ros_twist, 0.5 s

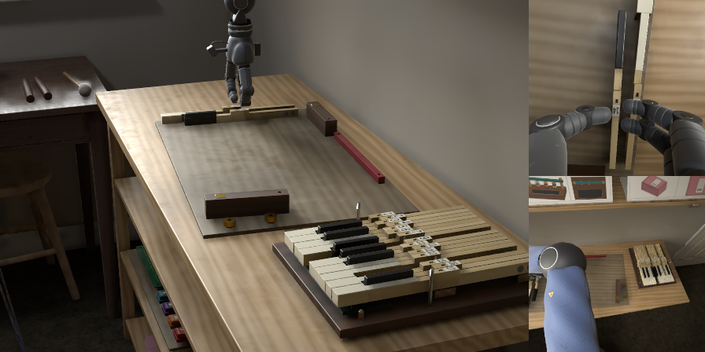R 823 166 55, 0 0 -100, 9 100 0, 14, tips 0 -19 159, 15 18 160, -15 18 161. Base. Camera 173 -1884 714, 30 88 -37, 94 -33 -1

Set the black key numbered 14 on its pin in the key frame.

twist: {linear: {x: 0.000, y: -0.001, z: -0.014}, angular: {x: 0.00, y: 0.00, z: 0.00}}
gripper: {position: 0.015}
thumb: {thumb_x: 0.000, thumb_y: 0.000, thumb_z: 0.000}
index: {index_x: 0.000, index_y: 0.000, index_z: 0.000}
middle: {middle_x: 0.000, middle_y: 0.000, middle_z: 0.000}
cmd_vel: {linear: {x: 0.000, y: 0.000}, angular: {z: 0.000}}
